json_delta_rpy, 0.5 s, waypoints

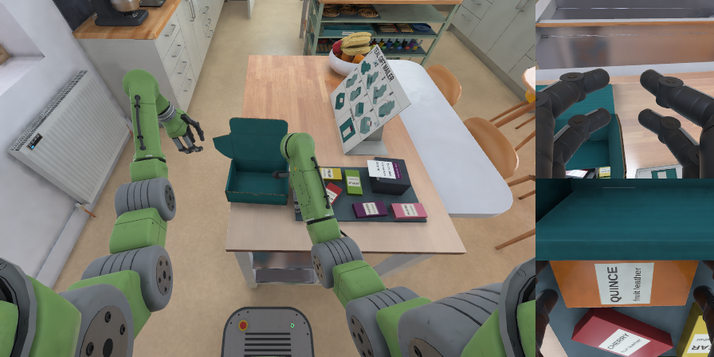R 531 -127 28, -1 -18 -98, 100 -4 0, 120, tips 18 -68 147, 18 68 147, -18 68 147, -18 -68 147. L 660 254 157, 13 -28 -95, 99 0 14, 23, tips 19 19 146, 18 -20 147, -18 -20 147, -18 20 147. Base. Head 0 55. Camera 107 1 734, 57 0 -82, 0 -100 0

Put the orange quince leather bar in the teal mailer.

{"right": {"position": {"x": 0.3, "y": 0.2, "z": 0.2}, "rotation": {"roll": 0.0, "pitch": -0.1, "yaw": -0.2}, "grip": 0.86, "thumb": {"thumb_x": 0.0, "thumb_y": 5.3, "thumb_z": 0.0}, "index": {"index_x": 0.0, "index_y": -6.6, "index_z": 0.0}, "middle": {"middle_x": 0.0, "middle_y": -6.6, "middle_z": 0.0}, "ring": {"ring_x": 0.0, "ring_y": 6.2, "ring_z": -0.1}}, "left": {"position": {"x": 0.1, "y": 0.0, "z": -0.1}, "thumb": {"thumb_x": 0.0, "thumb_y": -0.4, "thumb_z": -0.2}, "index": {"index_x": 0.0, "index_y": 0.2, "index_z": -0.6}, "middle": {"middle_x": 0.0, "middle_y": 0.3, "middle_z": -0.6}, "ring": {"ring_x": 0.0, "ring_y": -0.2, "ring_z": -0.6}}, "base": {"forward": 0.0, "left": 0.2, "turn_left": 0.0}, "head": {"pan": 0.1, "tilt": -0.1}}
